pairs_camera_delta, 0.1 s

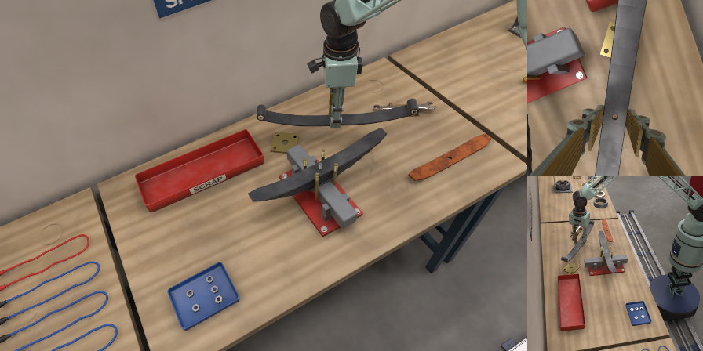R 225 -189 1182, 9 59 80, 4 -81 59, 44. Base. Camera 960, -9 -60 -79

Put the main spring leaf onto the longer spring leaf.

position x=-17 y=+3 z=-60 rotation rx=-1.4 ry=-2.9 rz=-4.0 grip=-10 | base forward=+0 left=+0 turn_left=+0.0
